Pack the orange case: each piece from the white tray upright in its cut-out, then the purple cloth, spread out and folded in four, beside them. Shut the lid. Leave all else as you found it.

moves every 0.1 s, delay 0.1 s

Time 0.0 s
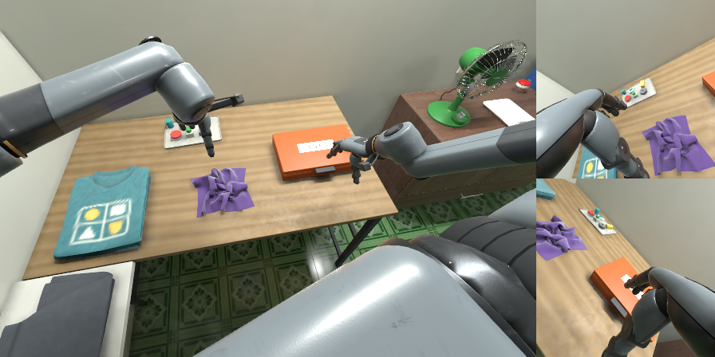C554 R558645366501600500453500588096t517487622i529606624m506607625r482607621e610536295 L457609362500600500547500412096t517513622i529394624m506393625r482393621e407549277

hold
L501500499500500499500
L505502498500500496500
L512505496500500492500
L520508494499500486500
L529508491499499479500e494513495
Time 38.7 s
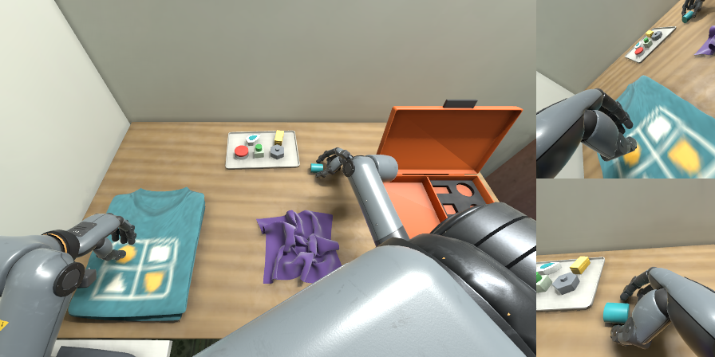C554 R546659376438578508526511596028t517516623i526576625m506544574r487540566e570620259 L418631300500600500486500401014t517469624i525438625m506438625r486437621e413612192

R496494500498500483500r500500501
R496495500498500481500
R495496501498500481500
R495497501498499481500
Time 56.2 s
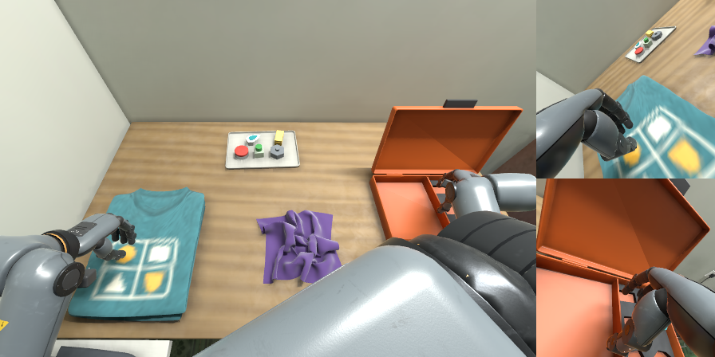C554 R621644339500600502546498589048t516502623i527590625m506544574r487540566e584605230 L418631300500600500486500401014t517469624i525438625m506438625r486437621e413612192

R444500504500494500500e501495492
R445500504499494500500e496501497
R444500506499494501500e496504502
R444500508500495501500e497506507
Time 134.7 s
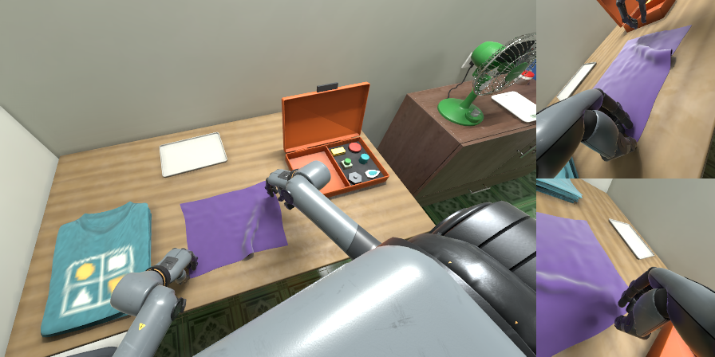C554 R509674355500600501428500569014t517531624i525562625m506562625r486563621e572619267 L440683300500600501477501403014t517469624i525439625m506438625r486437621e423617190

R511496448e512489450
R510496452
R508497460
R505498474499500500500 Li500499500m500499500
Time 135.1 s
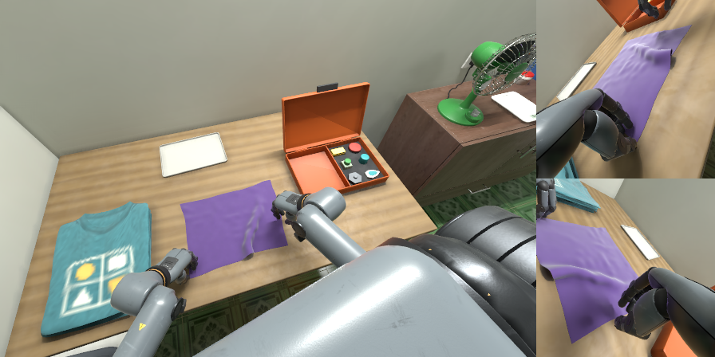C554 R514672334500600501428500569014t517531624i525562625m506562625r486563621e578615246 L440684300500600501477501403015t517469624i525438625m506438625r486437621e424617190

R502500489
hold
Li500499501
hold
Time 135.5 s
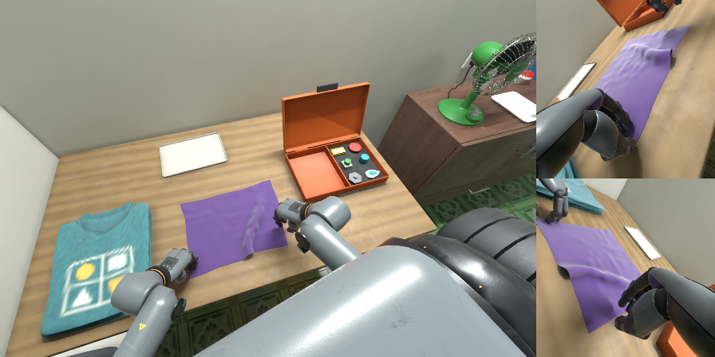C554 R515672328500600500428500569014t517531624i525562625m506562625r486563621e580612239 L441684300500600501477501403015t517469624i525438624m506437624r486437621e424617190

hold
R499502499
R500513493
R500525487 Li500498500m500501500
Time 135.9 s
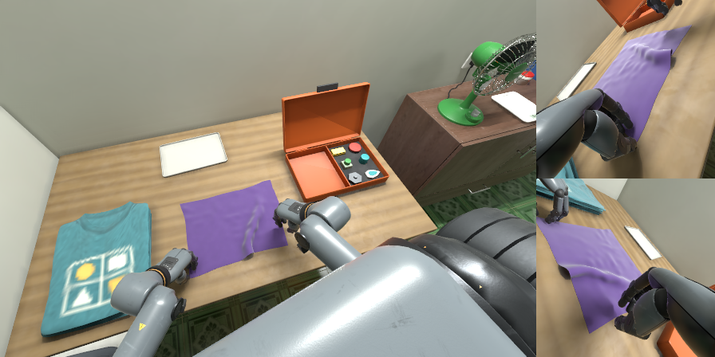C554 R515672328500600500427500569014t517531624i525562625m506562625r486563621e580612240 L441683300500600501477501403015t517469624i525438625m506437625r486437621e424617190

R500530484
R500528485
R501519490 Li500498501
R500509496
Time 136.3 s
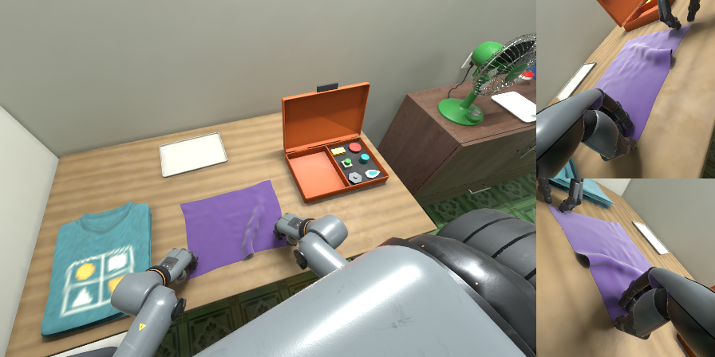C554 R515684322500600500428500569014t517531624i525562625m506562625r486563621e578611236 L441684300500600501477501403015t517469624i525438624m506438624r486437621e424617190

R499503500 Li500498501
R501503501
R507503503
R514503505
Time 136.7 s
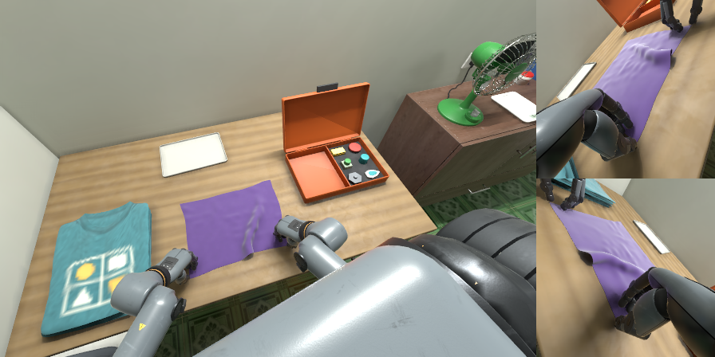C554 R515685322500600500428500569014t517531624i525562625m506562625r486563621e578611235 L441684300500600501477501403015t517469624i525438625m506438624r486437621e424617190

R518503506t499499500m500501500
R519503506
R513502504i500501500
Rt499497500
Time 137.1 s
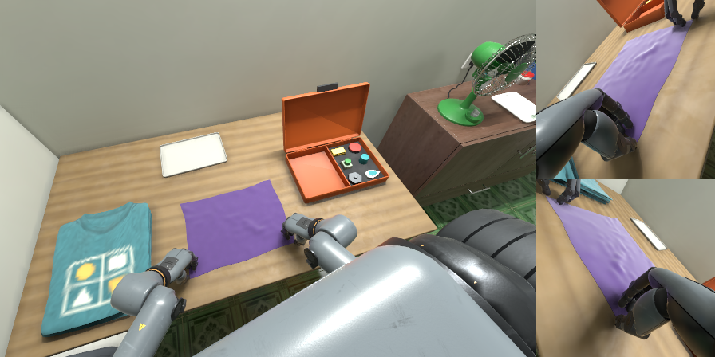C554 R522685324500600500428500569013t518533623i525562625m506563624r486563621e583609237 L441683300500600501477501403015t517469624i525438625m506438624r486437621e424617190

Rt499497500
R501502501
R501500501t499494500i500504500m500503500r500503500 L499501499t500502500i500495500m500497500r500498500
R501491501t499488500i501511500m500510500r499509500 L499492499t500508500i501489500m500492500r499492500
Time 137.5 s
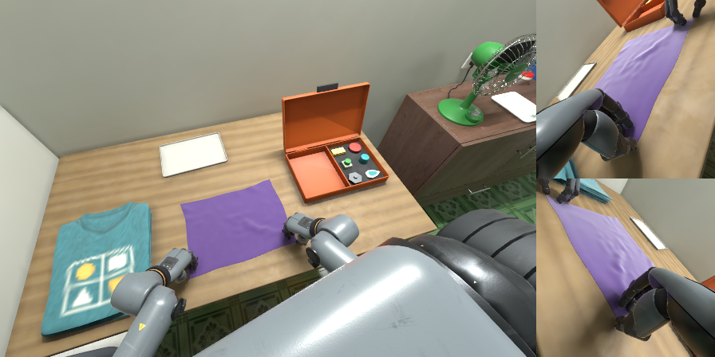C554 R522685324500600500427500569015t517531623i525562625m506563624r486563621e583609237 L441683300500600501477501403015t517469624i525438625m506438624r486437621e424617190

R500481503500501500500t500484500i502518499m500517500r499511500 L499482502499499500500t500513500i502482500m500487500r499489500
R493477513500504500500t500487500i501514500m500515500r499512500 L499477513500496500500t500515500i501485500m500485500r499489500
R485479523500508500500t501493500i501507500m500508500r499510500 L499479526500492500500i501493500r499490500
R477486533500511500500m500502500 L498487537499488501500
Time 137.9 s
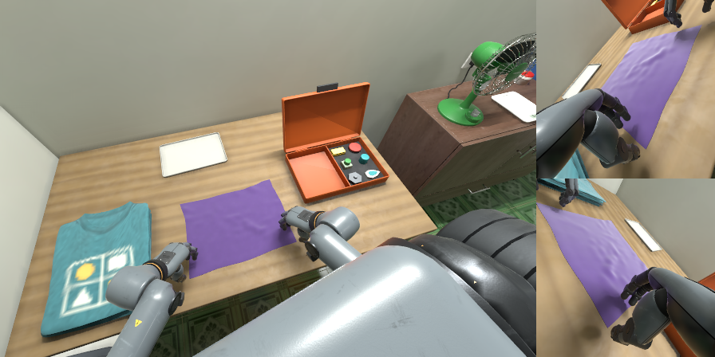C554 R521679326500600500429500571046t516516623i526578624m506578625r485574621e583609237 L440677302500600500479500402042t517481624i526421625m506425625r485426621e423617191

R474494538499512500500e468523524 L498494544499486501500
R473496539499513500500e475519532 L499496546500485500500
R476496536500513500500e483514535 L500497543500486501500
R480496530501511500500e484510530 L500497535500488501500e508502536
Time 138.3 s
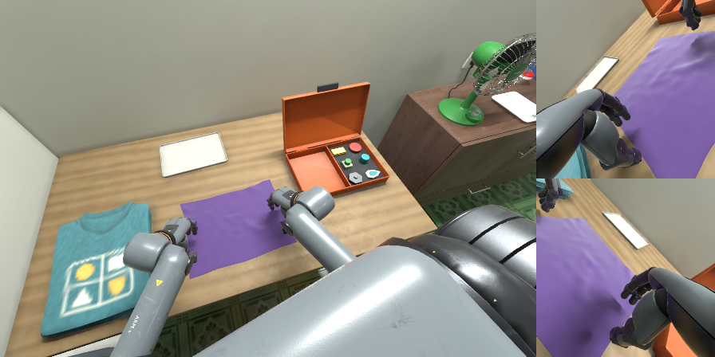C554 R510674343500600499446501584050t517513623i527580624m506580625r484580621e571618247 L440673321501600499501499400050t517487624i527420625m506420624r484420621e431622206

R485497523501508500500e488507523 L499497526500491501500e497498527
R491498512e494503513 L498498514500495501500e496498515
Re499501504 L500500505501498500500e499499505
R500500499 L501500500
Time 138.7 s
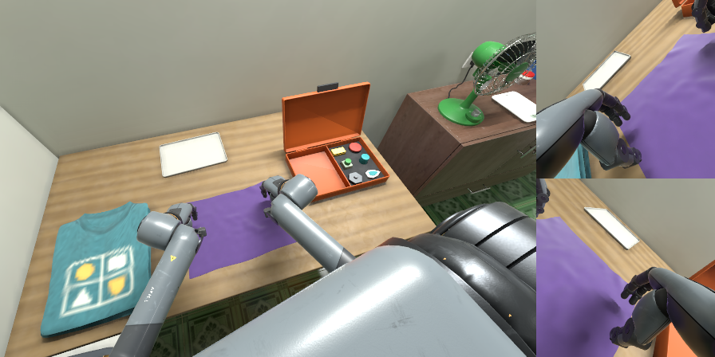C554 R505673351500600500454500589050t517513623i527580624m506580625r484580621e566621257 L439672331500600498513498401050t517487624i527420625m506420624r484420621e432622218

hold
hold
hold
R499501501
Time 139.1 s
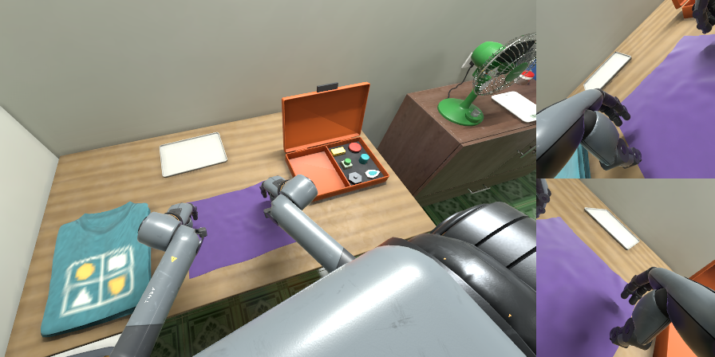C554 R505673352500600500454500589050t517513623i527580624m506580625r484580621e566621257 L439672331500600499513499401050t517487624i527420625m506420624r484420621e432622218

L498500500
hold
L500500500
hold
hold
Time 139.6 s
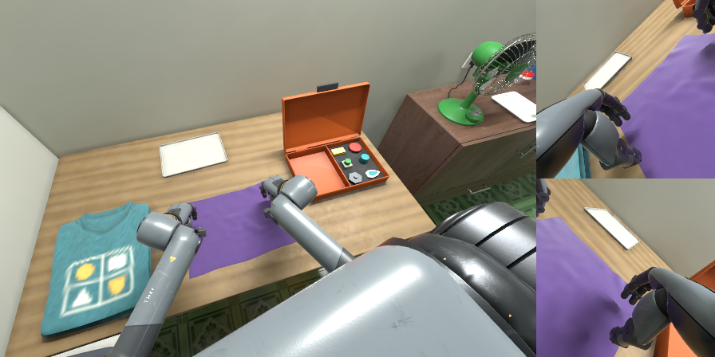C554 R505674352500600500454500589050t517513623i527580624m506580625r484580621e566621258 L439672331500600499513499401050t517487624i527420625m506420624r484420621e432622218

R501506499 L501506500
R503517497 L503516500
R505525496 L505524501500499500500
R505527495500499500500 L506526501
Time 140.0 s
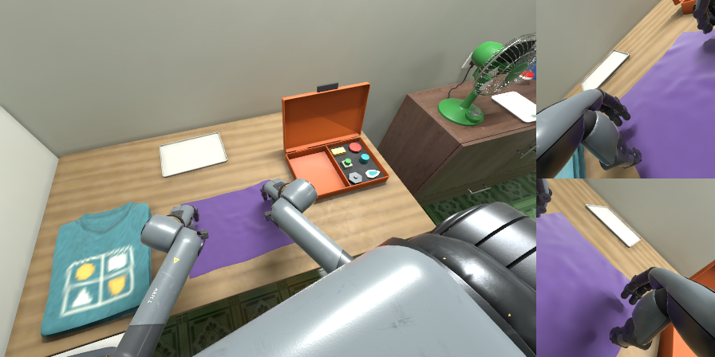C554 R506679351500600500454500589050t517513623i527580624m506580625r484580621e566621257 L440677331500600499513499401050t517487624i527420625m506420624r484420621e433622218

R504521496 L504520500
R502512498 L502512500
R500505500 L501506499
R500505500
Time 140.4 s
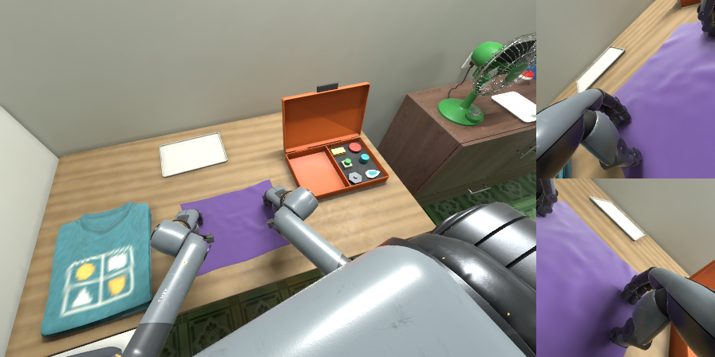C554 R507685350500600500453500588050t517513623i527580624m506580625r484580621e566621256 L441683332500600500514500401050t517487624i527420625m506420624r484420621e435622220

L500505499499500500500
Rt500500501
hold
L500505499
hold
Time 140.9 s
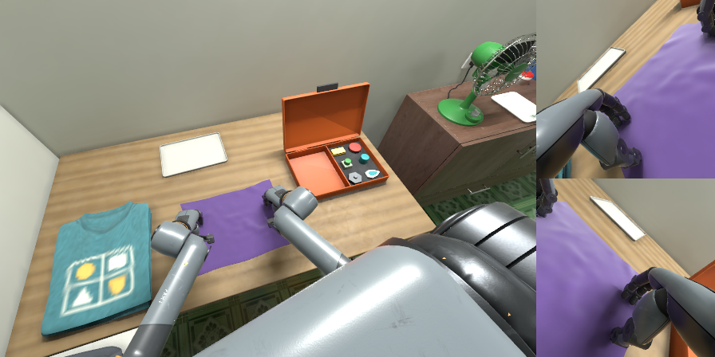C554 R507685351500600500453500588050t516513624i527580624m506580624r484580621e565621257 L441683332500600501514501401050t517487624i527420625m506420624r484420621e435623220

Lm500500501
Rt501505500i500495500m500495500r500495500 Lt500493499i500505500m500505500r500505500
Lt500493500
Ri500495500m500495500r500495500 Lt500495500m500505500r500505500
Ri500496500m500495500r500495500 Lt500496500i500505500m500505500r500505500
Rt500505500i500496500m500495500r500495500 Lt500496500m500505500r500506500
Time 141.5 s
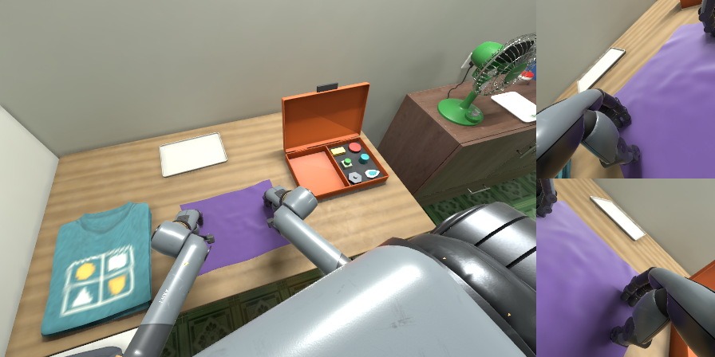C554 R507685350500600499453501588045t516514624i526575624m506575624r485576621e565621257 L441683333500600501514501401040t517481624i526423625m506425624r485425621e435623220

Ri500496500m500495500r500495500 Li500505500m500505500r500506500
Rt500506500i500496500m500495500r500495500 Lt500496500i500505500m500505500r501506500
R500505501i500496500m500495500r500495500 Lt500496500m500505500r501506500
Rt500502500i500496500m500495500r500495500 Lt500496500i500505500m500505500r501506500
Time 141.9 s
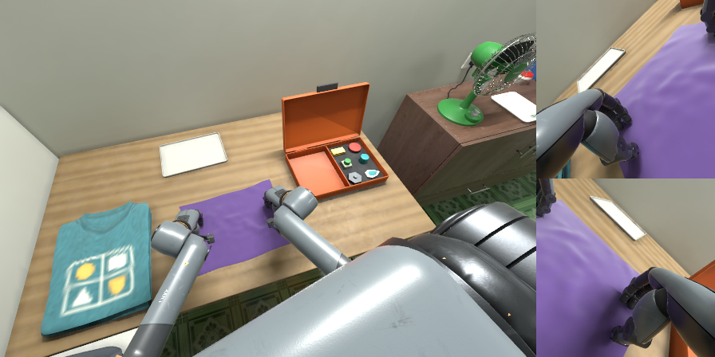C554 R507685350500600499453501588038t516515624i526570624m506569625r485569621e565621257 L441683333500600501514501401031t517477624i526427625m506431624r486432621e435623220

Ri500496500m500495500r500495500 Lt500496500i500505500m500505500r501506500
Ri500496500m500495500r500495500 Lt500496500i500505500m500505500r501506500
Ri500496500m500495500r500495500 Lt500496500i500505500m500505500r501506500
R501505500i500496500m500495500r500495500 Lt500495500i500505500m500505500r501506500
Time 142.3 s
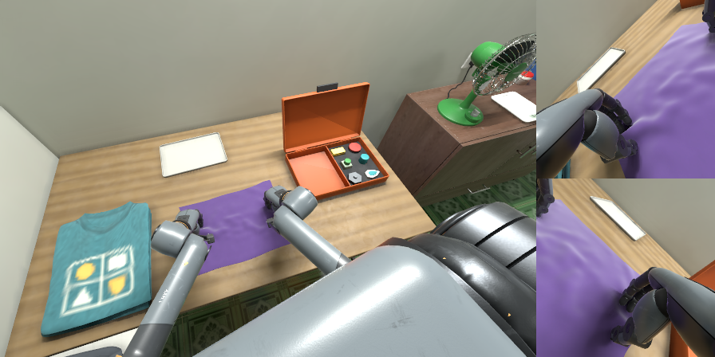C554 R506685350500600499453501588033t516514624i525565624m506563625r486563621e565621257 L441683333500600501514501401022t517472624i526431625m506437625r486440621e435622220

Ri500496500m500495500r500494500 Lt500495500i500505500m500505500r501506500
Ri500496500m500495500r501494500 Lt500495500i499505500m500505500r501506499
Rt501502500i500496500m500495500r501494500 Lt500495500i499505500m500505500r501506499
Ri500496500m500495500r501494500 Lt500494500i499506500m500505500r500505500
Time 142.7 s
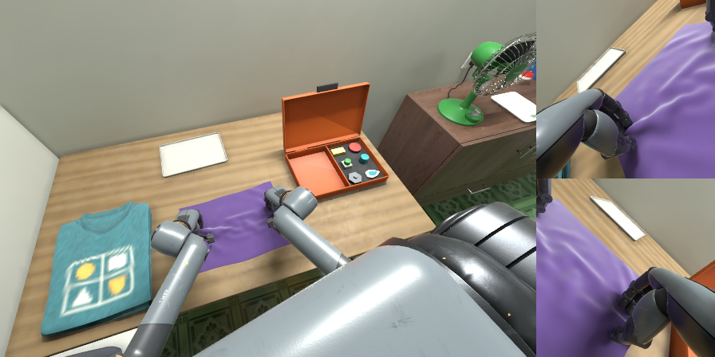C554 R506685350500600500453501588028t516514624i525560624m506557625r487556621e565621257 L441683333500600501514501401011t517467624i525436625m506443625r487448621e435622220

Ri500495500m500495500r501494500 Lt500494500i499506500m500505500
Ri500495500m500495500 Lt500494500i499506500m500506500
Ri500495500m500495500r500497499 Lt500493499i499506499m500506499
Ri500495500 Lt500494499i499507499m500502499
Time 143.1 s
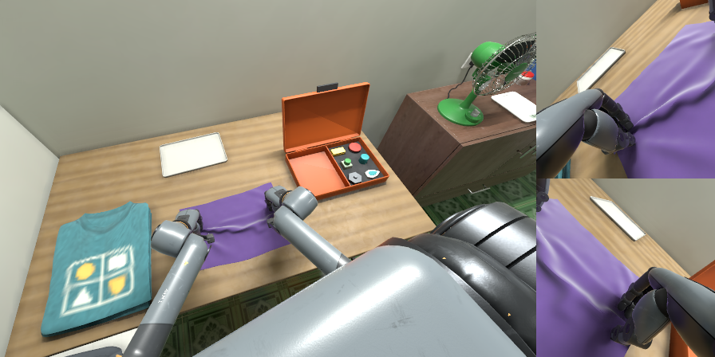C554 R506685350500600500453500588022t516514624i524555625m506550625r487549621e565621257 L441683333500600501514501401002t517463625i525442625m506448626r487452621e435622220

Ri500495500 Lt500496499i499507500
Rt501511499i500498499
Rt501518498i500495498m500498499 Lt500491498i500503499m500503499
Rt502524496i499493497m500496498 Lt501484495i500506497m500505498
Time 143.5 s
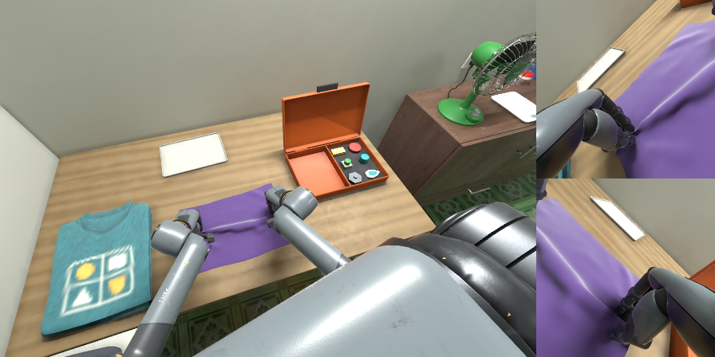C554 R506685350500600500453500588016t516515624i524549624m506547625r487547621e565621257 L441683333500600501514501401000t517463625i524446626m506448625r487452621e435622220

Rt502522496i500494498m500496498 Lt502478493i499509496m500507497
R499498504 L498499502t502478492i499510496e493499502
R498487509i500496498 L496488508i499510496e483496508
R496473515t501514496i499494497 L494474515e483494513
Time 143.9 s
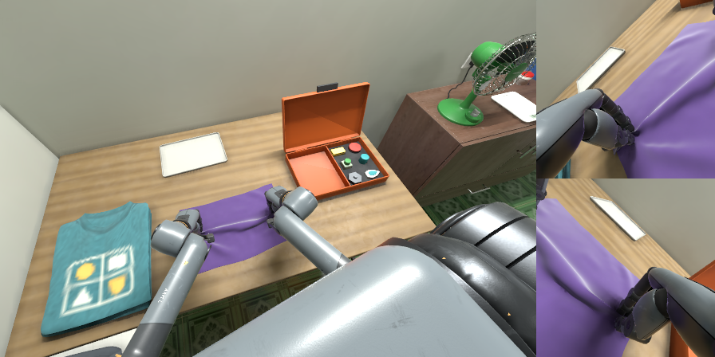C554 R506685350500600500453500588000t517530623i523545623m506546624r487547621e565621257 L441683332500600500514500401000t516461625i524446625m506448626r487452621e434622220

R494465518t501514496 L493465517e489494515
R494461519 L494461518499500500500e492494518
R494461519 L495461519e493494520
R494463518 L495464519e494493520
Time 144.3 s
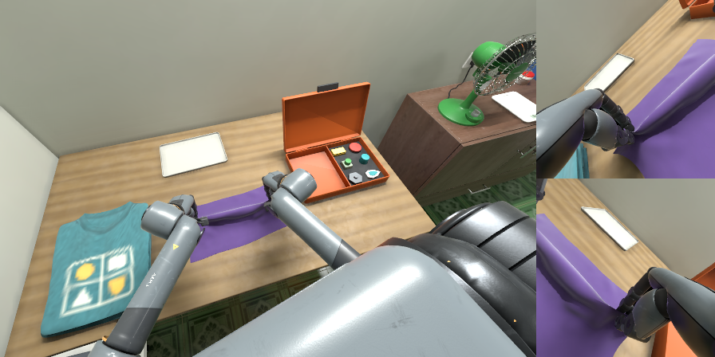C554 R504671357500600500453500588000t517531623i523546623m506547625r487547621e566622263 L439669339500600499514499401000t516460625i524446625m506448626r487452621e429620226

R494468516 L495468516e495493518
R496477511 L496477511e496495513
L498489505
R500498500
